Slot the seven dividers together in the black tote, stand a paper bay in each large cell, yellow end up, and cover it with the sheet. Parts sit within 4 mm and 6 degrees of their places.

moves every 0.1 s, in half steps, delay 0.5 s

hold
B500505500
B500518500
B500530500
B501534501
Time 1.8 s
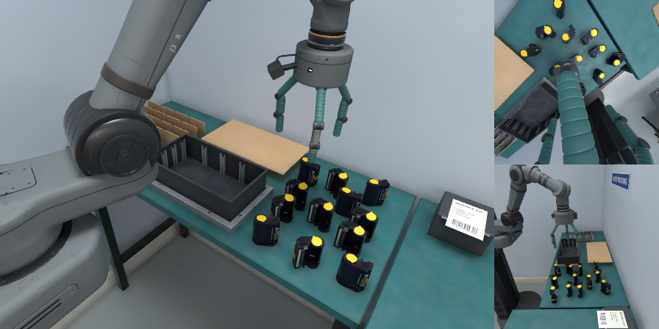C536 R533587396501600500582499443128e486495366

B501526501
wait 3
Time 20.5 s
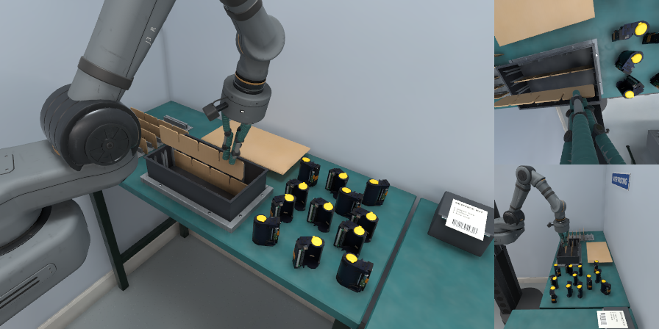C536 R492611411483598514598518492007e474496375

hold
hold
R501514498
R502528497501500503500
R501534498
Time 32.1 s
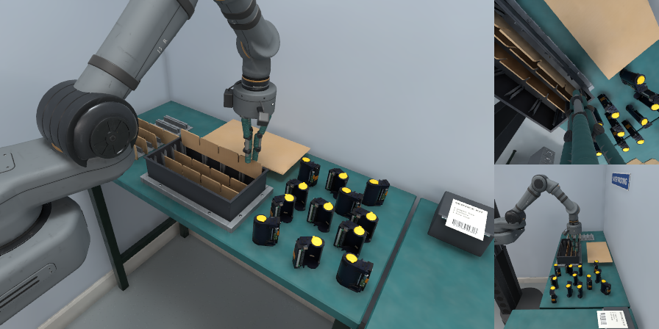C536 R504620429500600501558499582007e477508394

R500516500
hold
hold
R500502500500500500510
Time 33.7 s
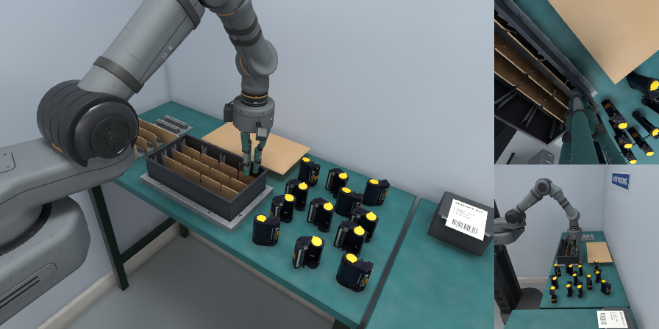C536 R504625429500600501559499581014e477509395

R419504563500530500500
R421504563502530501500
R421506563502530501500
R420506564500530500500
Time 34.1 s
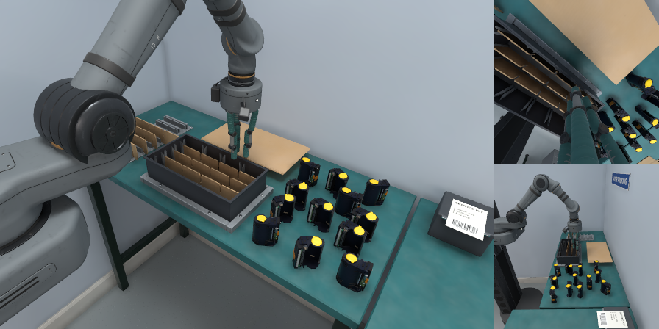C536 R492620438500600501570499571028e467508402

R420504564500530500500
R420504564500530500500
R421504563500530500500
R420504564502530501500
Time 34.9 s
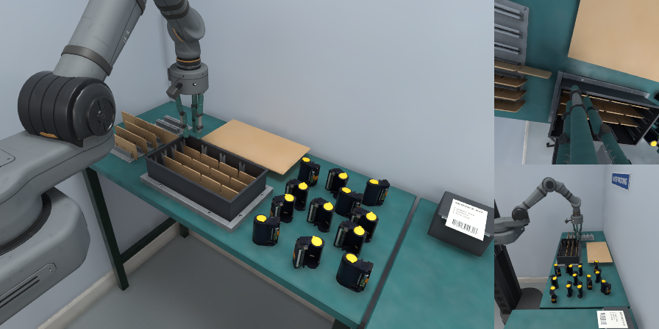C536 R458622466501600500594499533028e443515421

R426508559502528501500
R445514545502520501500
R469524528503512499500
R489522512
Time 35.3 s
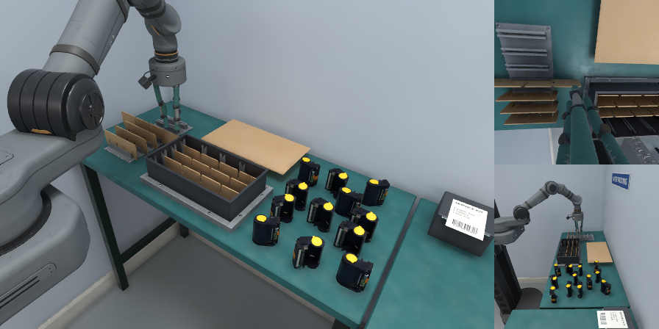C536 R438623482501600500600499507028e431523430

hold
hold
R500498500500500500500
hold
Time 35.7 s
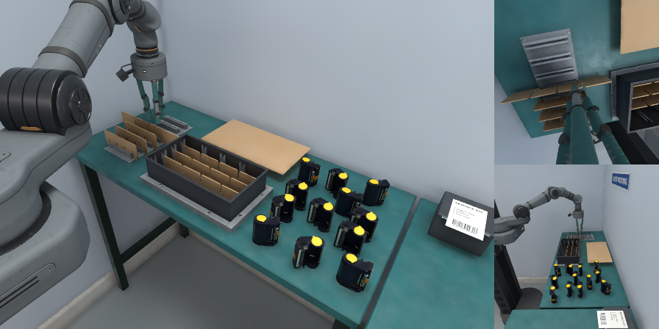C536 R426626491501600500600499491028e423533436

hold
hold
R500500500
hold
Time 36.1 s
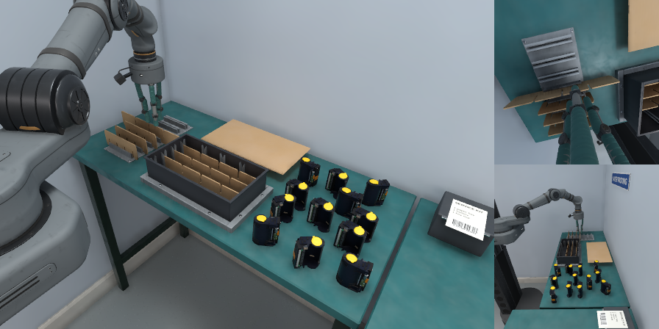C536 R426627492501600501600499491028e422533436

hold
R500514500
R500528500499500502500
R499530502
R502526501
R500514500
hold
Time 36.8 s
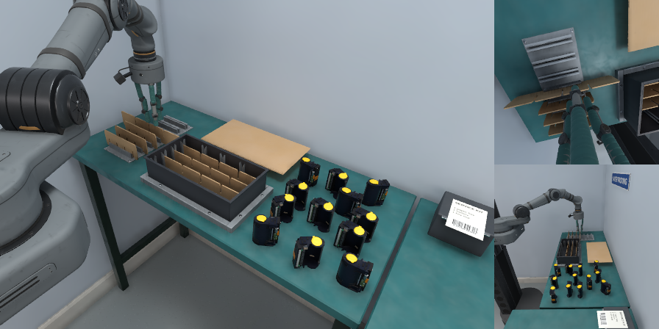C536 R426628492501600501600499491028e422534436

hold
R500500500500500500472
hold
hold
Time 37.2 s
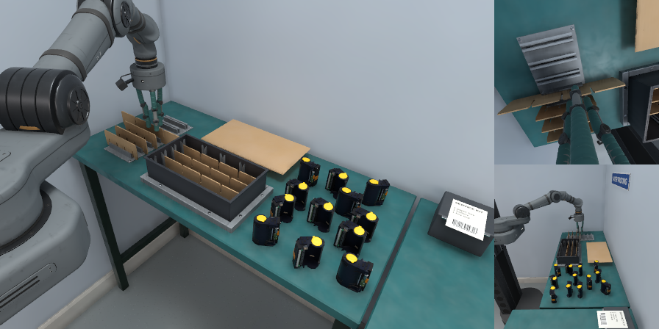C536 R426633492500600500600500491028e423538437

hold
hold
hold
hold
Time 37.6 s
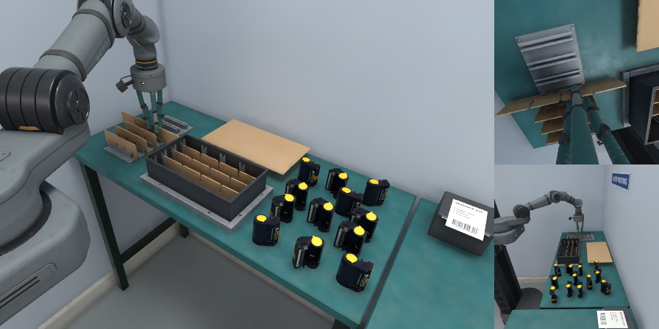C536 R426633492500600500600500491024e423538437

hold
hold
hold
R500478500
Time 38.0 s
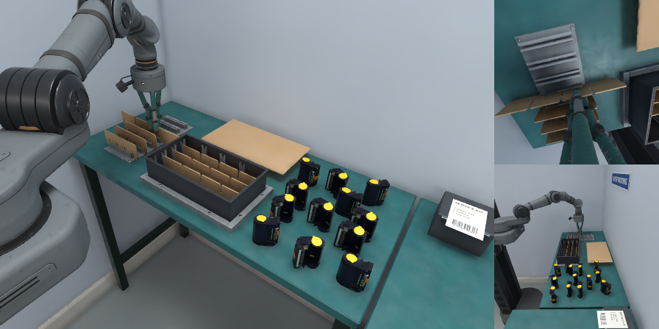C536 R426633492500600500600500491008e423538437

R500452500
R503426495
R508410488
R519410469
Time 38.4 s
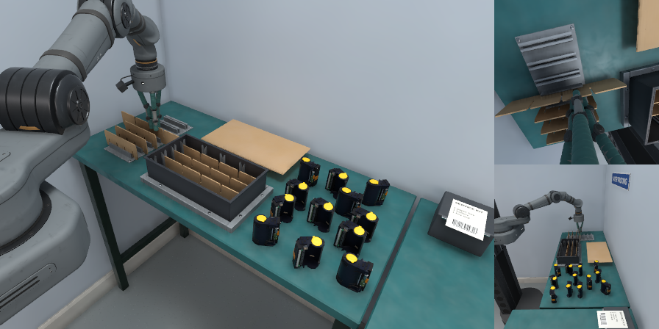C536 R426633492500600500600500491007e423538437

R531422446
R542444427
R550468415
R553488410
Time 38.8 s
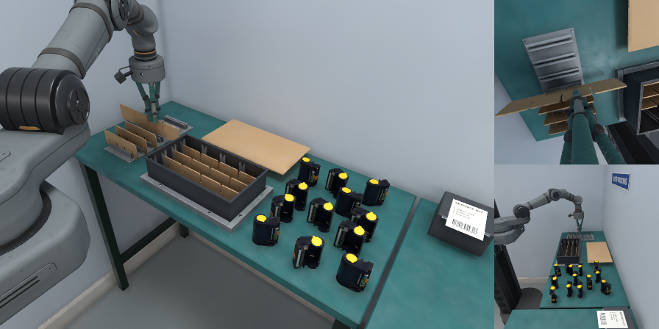C536 R426619491500600501600500491007e423528434

R554498409
R553502408
R553502408
R554502409
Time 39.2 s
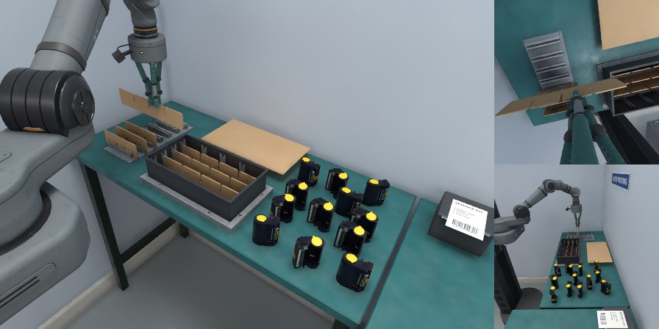C536 R433607479500600502600500491007e429510422

R554502409
R553502410
R553502410
R553502410
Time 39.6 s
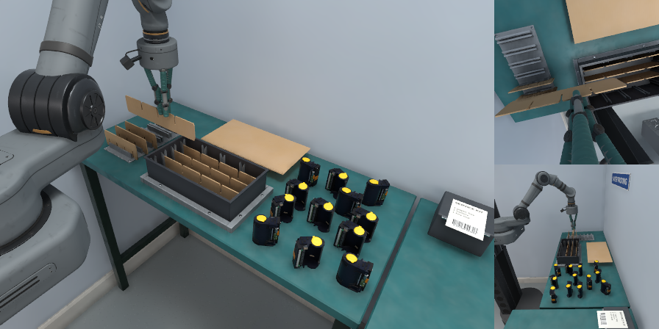C536 R446606457500600501600500491007e437500408

R553504410
R551506414
R545508422
R533512445
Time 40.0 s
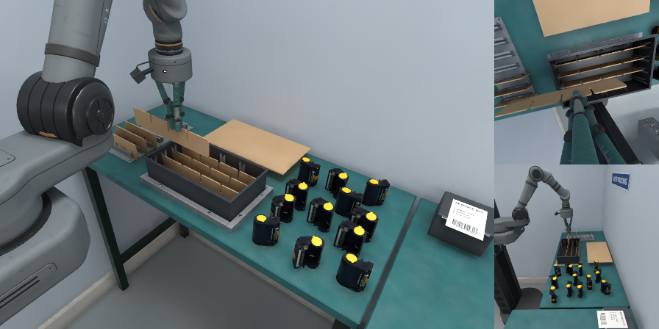C536 R457607440500600501600500491007e444494396

R520512467
R508508484
R503504495
hold
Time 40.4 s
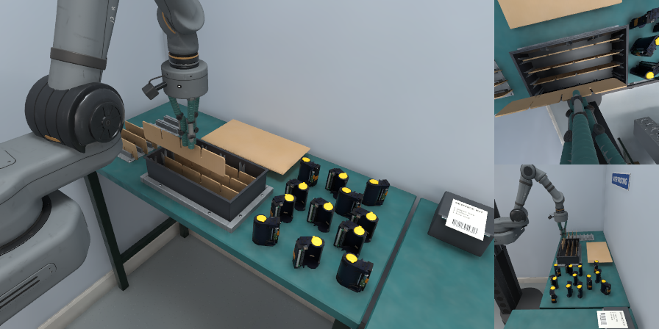C536 R468608420500600501600500491007e451490384

hold
hold
hold
hold
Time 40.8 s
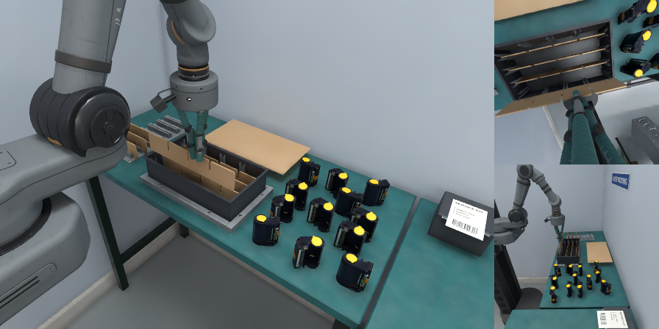C536 R472610414500600500600500491007e453490383

R500514500501500498500
R500528500
R500534500
R500532500
R500528500
R498522499
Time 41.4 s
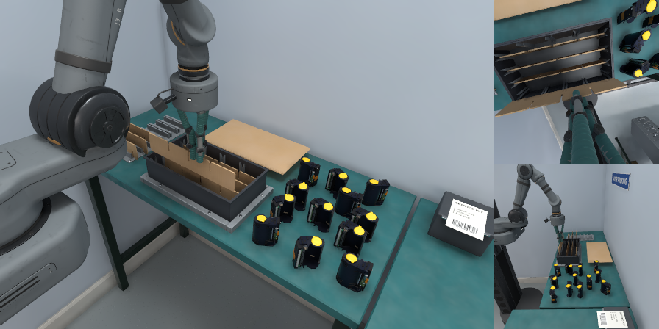C536 R472610414500600500600500491007e453491384

R498514499
hold
hold
hold
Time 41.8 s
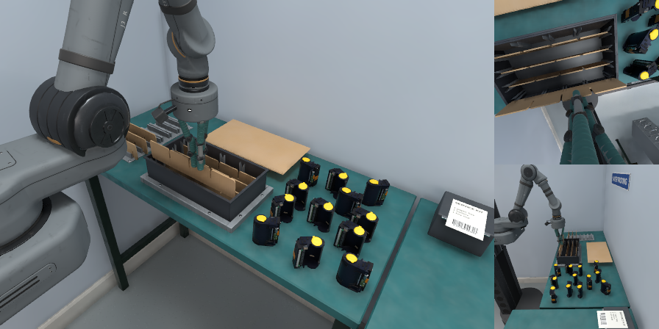C536 R472618414501600501600499491007e456494389

hold
hold
R500516500
R500534500
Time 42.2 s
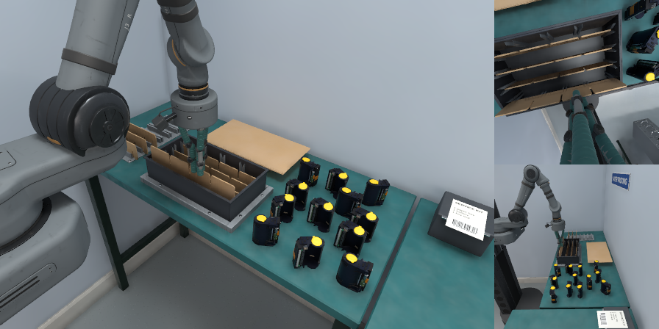C536 R472620414501600501600499491007e457495390

R500548500
R500552500
R500546500
R500532500
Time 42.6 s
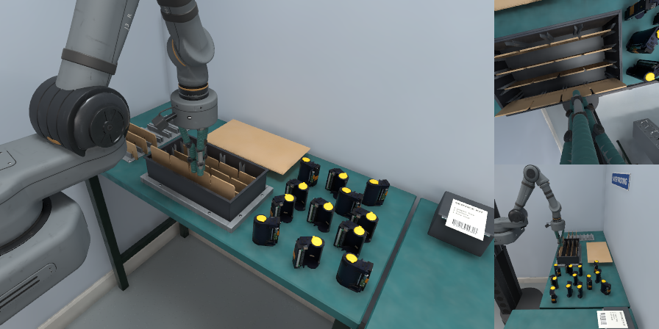C536 R472620414501600501600499491007e457495391

R500516500
hold
hold
R500500500500500500510
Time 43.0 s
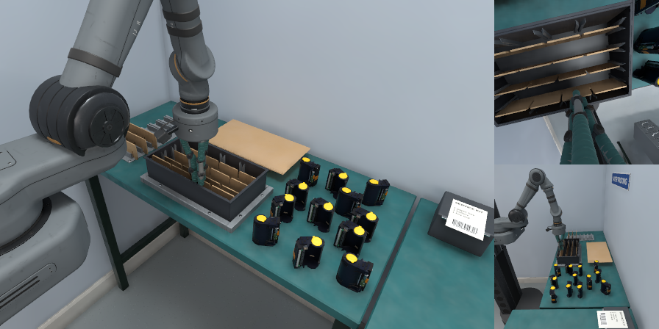C536 R472632414501600501600499491007e462502399

R500500500500500500507
hold
hold
R498496499
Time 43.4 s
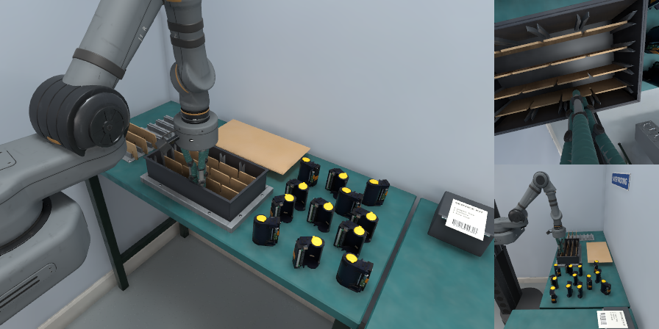C536 R472634414501600501600499491007e463504400

R498480499
R499462502
R491452510
R480454525
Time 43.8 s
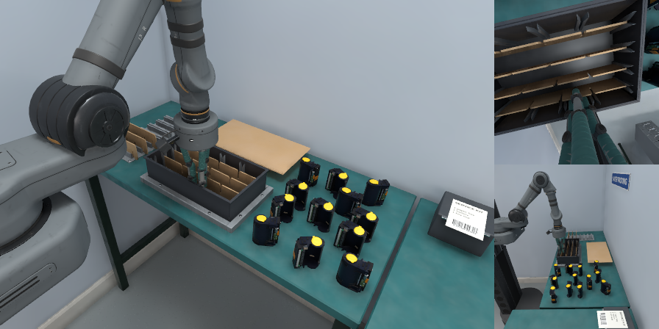C536 R472634414501600501600499491014e463504400

R461466551
R444478573500500500514
R435488582
R435494582
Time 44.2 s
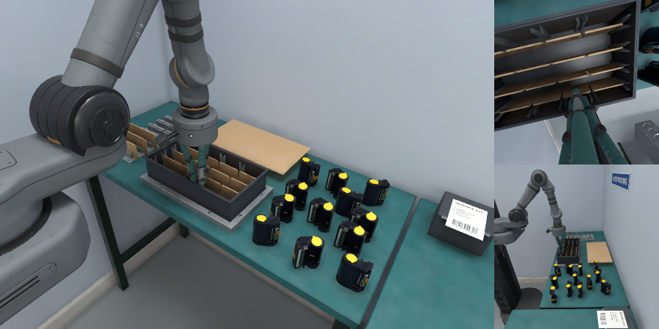C536 R471627415501600501600499491014e459499396

R436498580
R436500580
R435502582
R435504582499500502500
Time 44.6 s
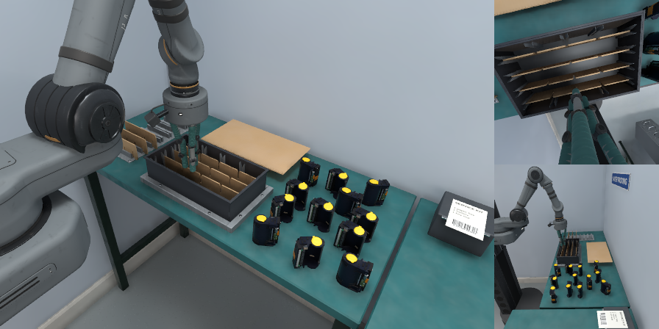C536 R462621426501600501600499491017e448497400

R435504582
R438506581502500501500
R436506580
R436506580
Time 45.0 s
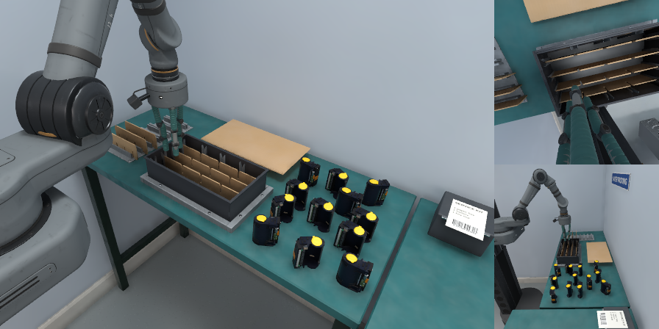C536 R446621446501600500600499491028e438501410

R437506583
R438508581
R441512576
R447514571
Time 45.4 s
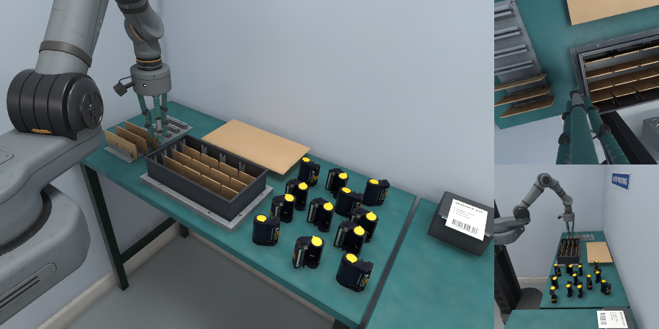C536 R434622462500600500600500490028e428509421

R461516554
R478516533
R490508515
R499500504502500501500
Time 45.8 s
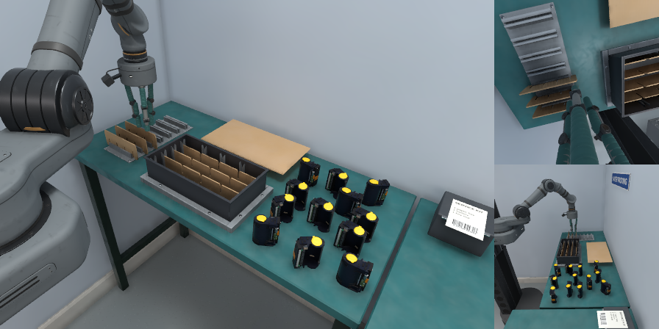C536 R420623479500600499600500490028e419521431

hold
R500500500
hold
hold
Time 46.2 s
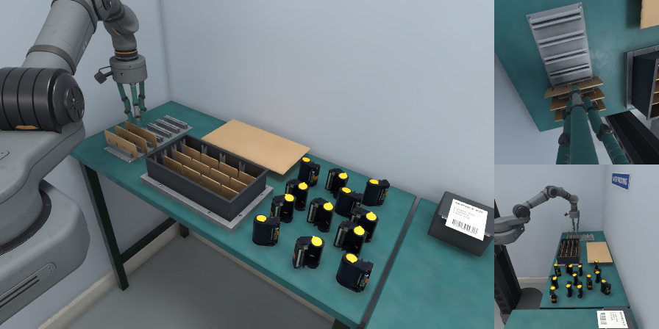C536 R413627489500600500600500490028e414530435

hold
R502514501
R501528503
R499530502
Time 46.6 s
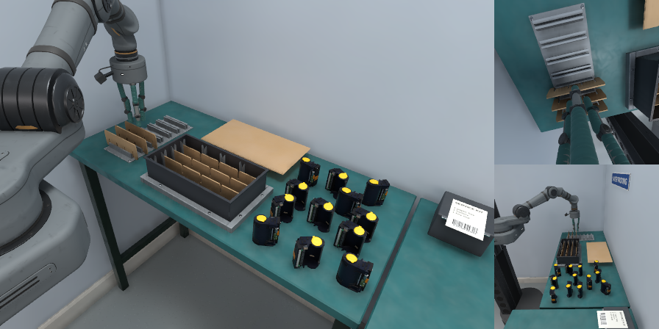C536 R412626489500600500600500490028e414530435

R499524502
R500514500
R500504500
hold
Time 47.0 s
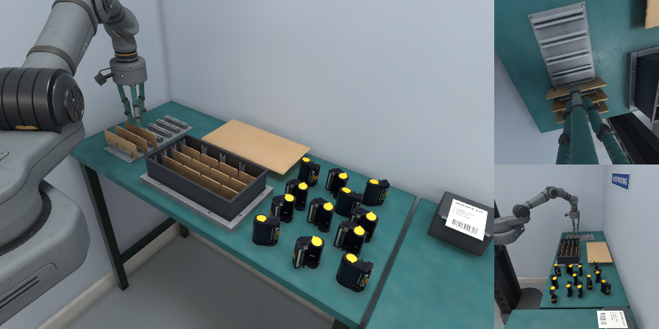C536 R413629489500600500600500490028e415532436

R500500500500500500472
hold
hold
hold
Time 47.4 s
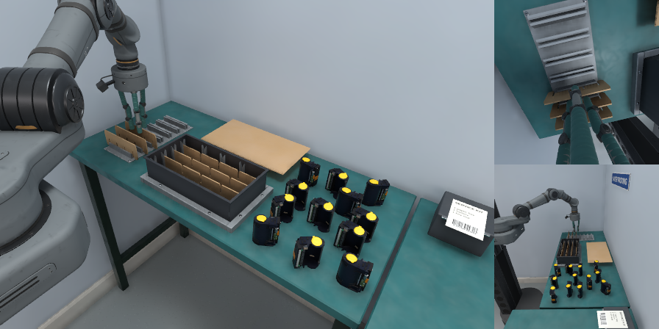C536 R412633489500600500600500490028e414533436

hold
hold
hold
hold
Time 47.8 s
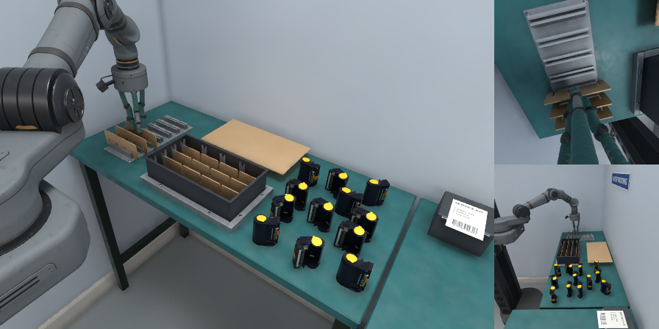C536 R412633489500600500600500490009e414533436

hold
hold
R500478500
R501454498
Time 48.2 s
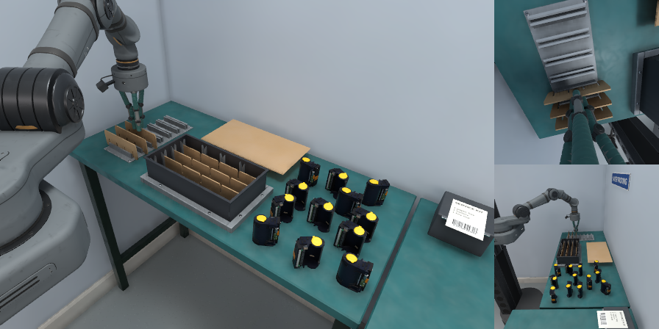C536 R412633489500600500600500490008e414533436

R507428493500502500500
R515414486499508502500
R533422469499520502500
R552444455498532499500
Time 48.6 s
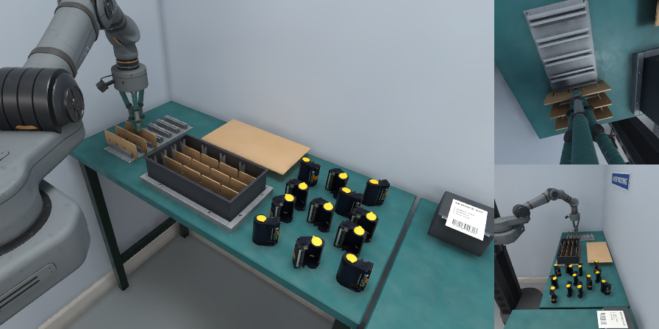C536 R412631489500600500600500490007e414532436

R560468447498536499500
R561484445497536501500
R559494445497536501500
R560496447498536499500
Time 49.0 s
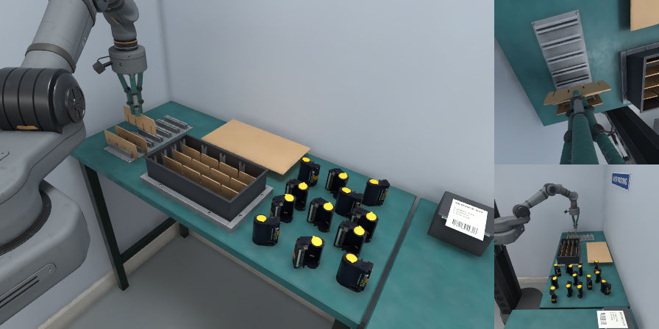C536 R416615486499600501599501483007e417520430

R561496445498538499500
R561496445498538499500
R560496447498536499500
R560496447498536499500
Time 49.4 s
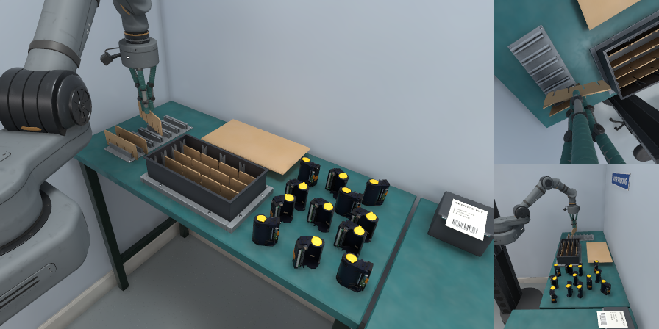C536 R429610474499600501590501457007e425510422

R559496445500536500500
R559498445500536500500
R560498447498536499500
R560496447497536501500
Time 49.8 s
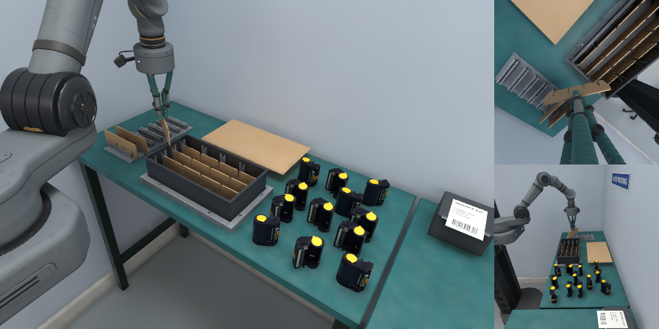C536 R442609462500600501575501434007e433503414

R560496447497536501500
R560496447500536500500
R561496445501536498500
R560498444498536499500
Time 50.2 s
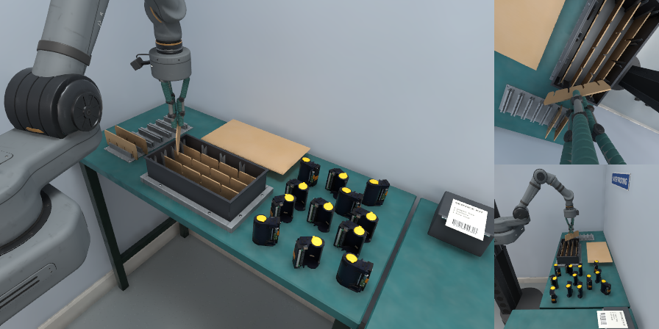C536 R455609450500600501554501416007e440499407

R560498447498536499500
R559498448498536499500
R556500449500534500500
R551504453500530500500
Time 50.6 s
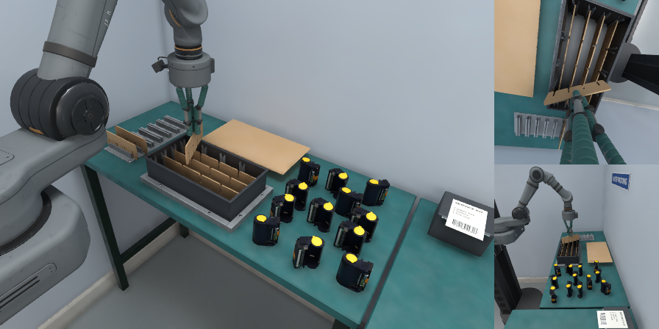C536 R470608437500600501526501403007e447496399

R540508466498522499500
R523510480498514499500
R510508492
R502504497500502500500
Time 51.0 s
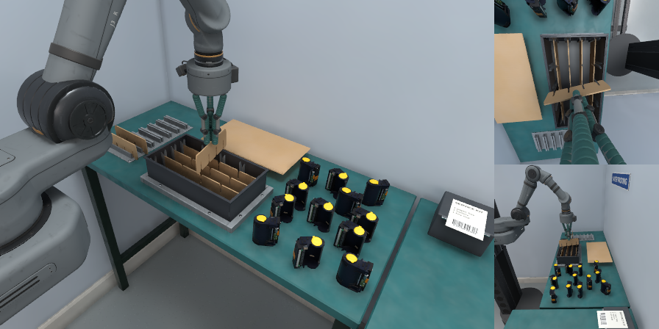C536 R483608426500600501500501400007e454495393

hold
hold
hold
hold
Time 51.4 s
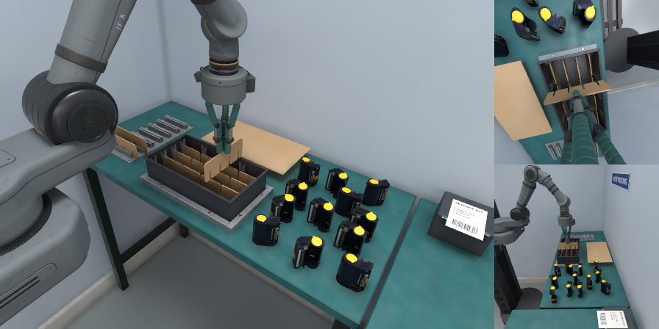C536 R487610422500600500491500400007e458495391

hold
R499514502
R501532503501500498500
R499542502
R499544502
R500544500
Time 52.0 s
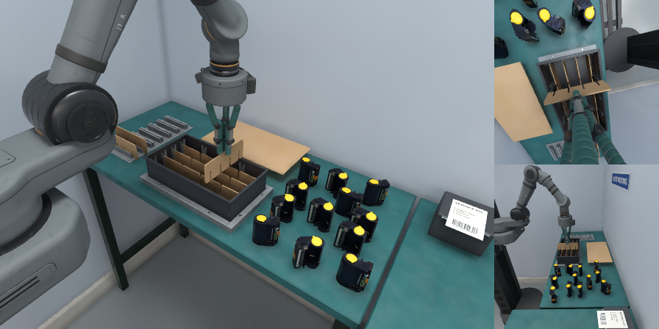C536 R487610422500600500491500400007e458495391

R500544500
R500546500
R500544500
R498538499
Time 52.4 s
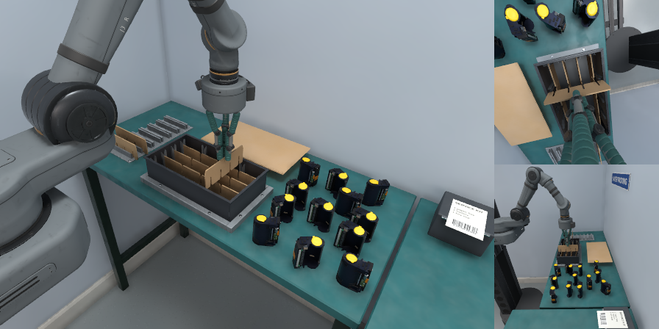C536 R487618422501600501491501400007e461499395

R498528499
R500516500
hold
hold
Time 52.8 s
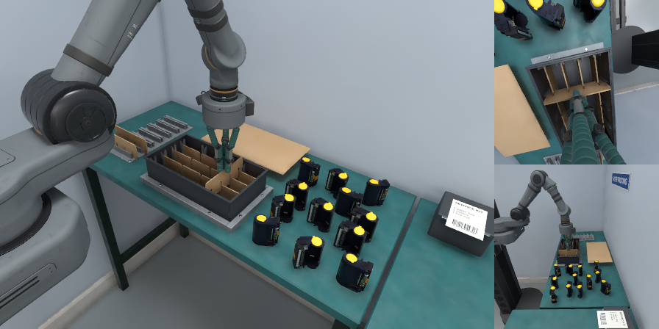C536 R487627422501600501491501400007e465504399

hold
R499498502500500500510
R499498502500500500507
hold
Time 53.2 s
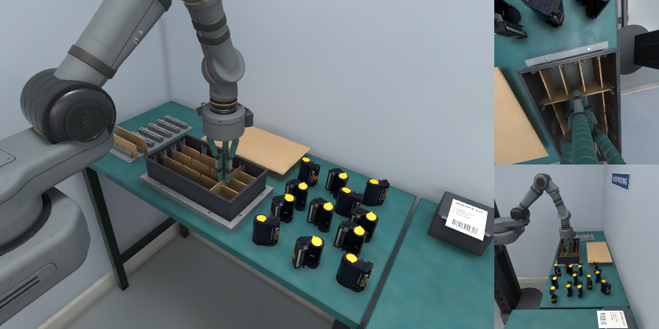C536 R487632422501600501491501400007e467507401

hold
R500490500
R500470500
R490458508500508500500
R468456522500518500500
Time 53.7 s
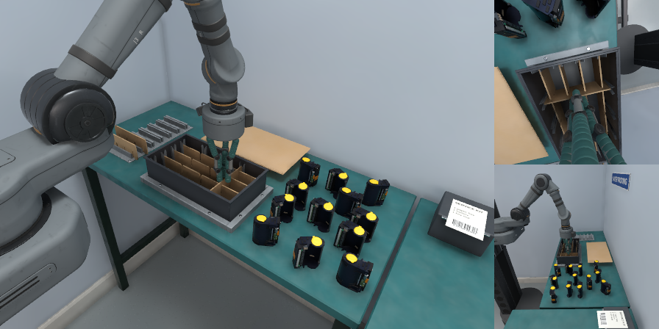C536 R487631422501600501491501400014e467507401

R451464537498528499500
R437478547497534501500
R435490550499536502514
R435496550502538501500
